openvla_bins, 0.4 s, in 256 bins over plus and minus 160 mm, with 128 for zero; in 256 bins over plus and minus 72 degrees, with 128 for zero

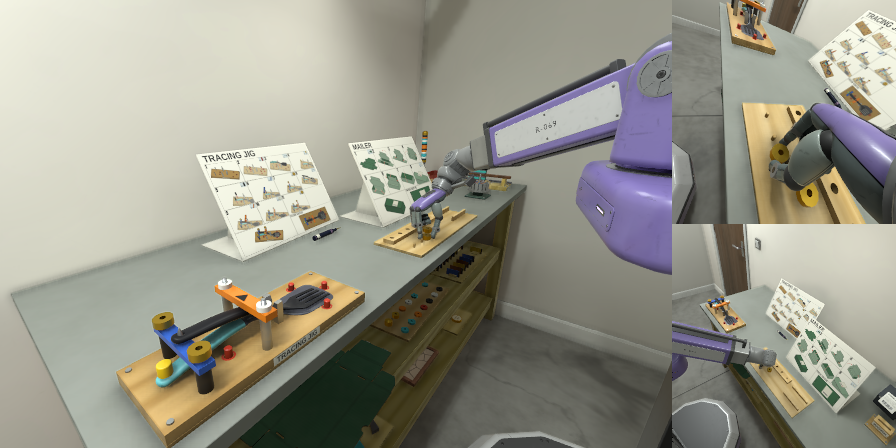R 260 31 936, 5 99 12, -98 7 -17, 8, tips 15 26 122, 15 65 123, 6 34 81, -9 30 73, -17 31 64. Base. Camera 358, -1 -95 -32

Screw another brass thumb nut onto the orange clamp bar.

128 122 126 128 128 128 0 128 128 128 128 129 129 128 128 127 128 128 127 128 128 128 128 128 128
